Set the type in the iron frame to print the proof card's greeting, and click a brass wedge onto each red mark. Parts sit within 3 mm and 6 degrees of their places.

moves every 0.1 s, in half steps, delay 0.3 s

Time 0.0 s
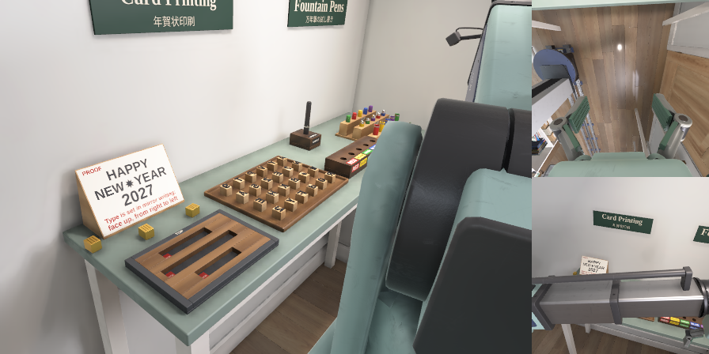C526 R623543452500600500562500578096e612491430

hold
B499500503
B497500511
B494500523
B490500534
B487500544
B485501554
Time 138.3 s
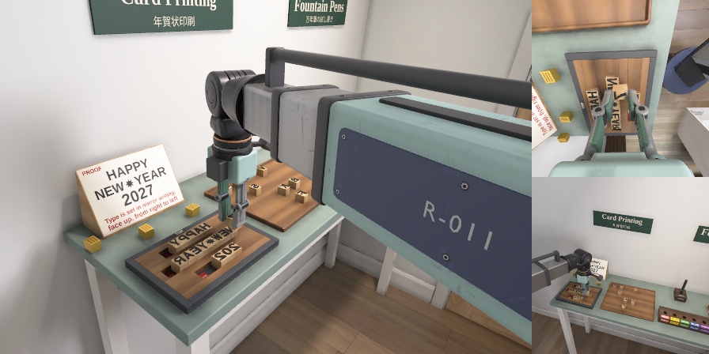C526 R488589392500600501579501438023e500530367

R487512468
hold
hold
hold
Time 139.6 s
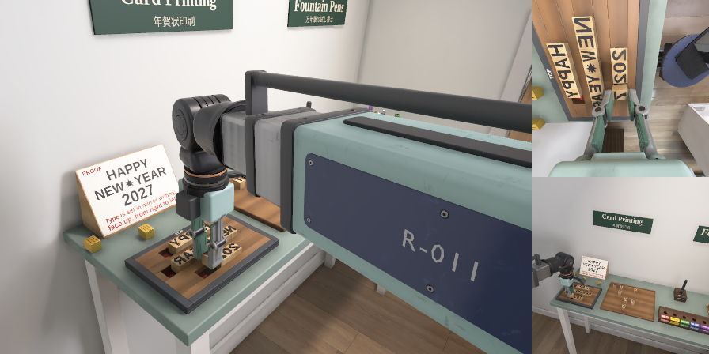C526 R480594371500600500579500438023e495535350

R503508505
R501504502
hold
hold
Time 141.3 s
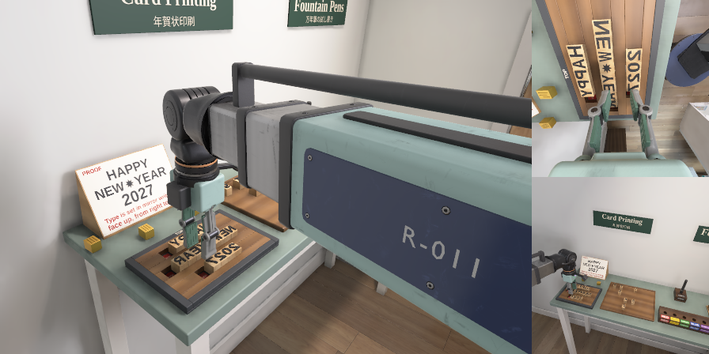C526 R476592375500600500578500438032e491533354

R390506575
R410512561
R439520540
R468520522
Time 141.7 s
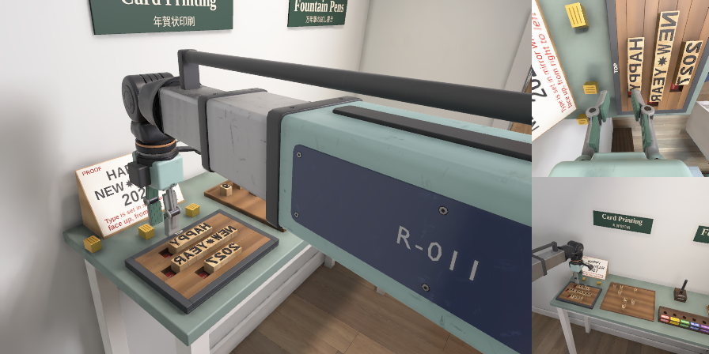C526 R456591389500600500578500437036e474532368

R486514509
hold
hold
hold
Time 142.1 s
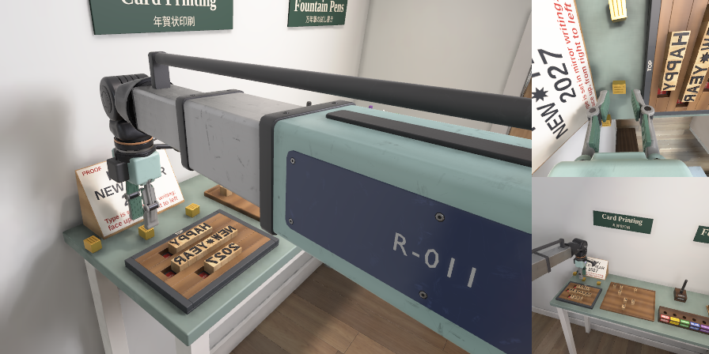C526 R446594396500600500577500437036e462535377

R502516499500502500500
R501528497500504500500
R502530499
R500522500
R500512500500502500500
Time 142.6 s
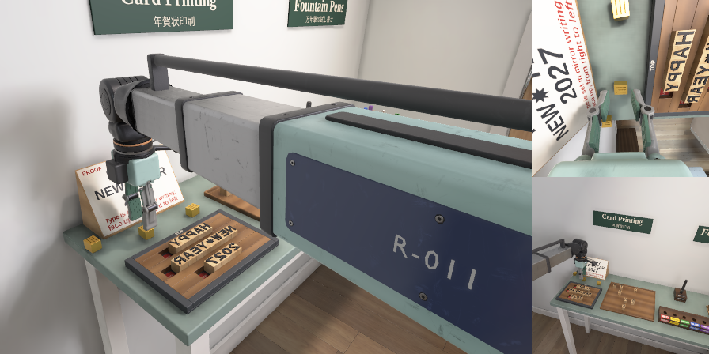C526 R445595396500600500577500437036e462536377

hold
hold
R500500500500500500464
hold
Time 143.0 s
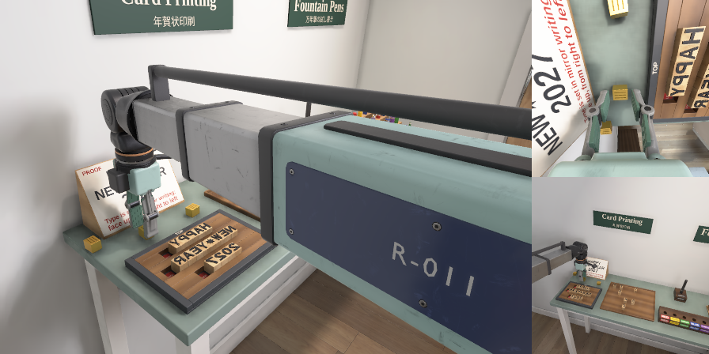C526 R446599396500600500576500435036e462539377

hold
hold
hold
hold
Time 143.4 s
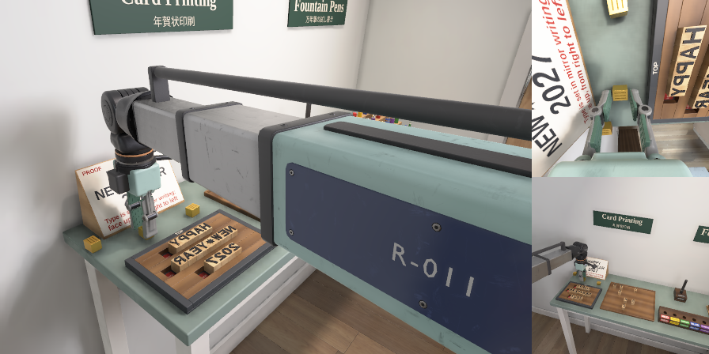C526 R446599396500600500576500435023e462539377

R500490500
R501478497
R507458492
R515444481
R537448458500498500500
